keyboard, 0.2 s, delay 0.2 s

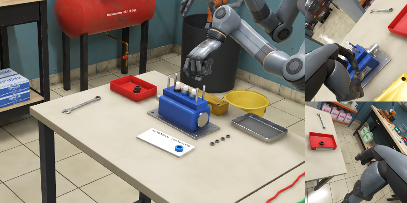R 208 524 1915, 0 100 0, -100 0 3, 96, tips 17 -13 122, 29 106 123, 6 107 125, -18 107 121. L 193 659 1605, 7 99 -11, 83 0 56, 9, tips 17 -27 108, 25 -62 109, 6 -44 67, -13 -42 60. Base. Camera 787, 2 43 90, 100 -5 0

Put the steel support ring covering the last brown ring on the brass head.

L> d13 f22 w10 x9 thumb 0 -1 0 middle 0 0 -1
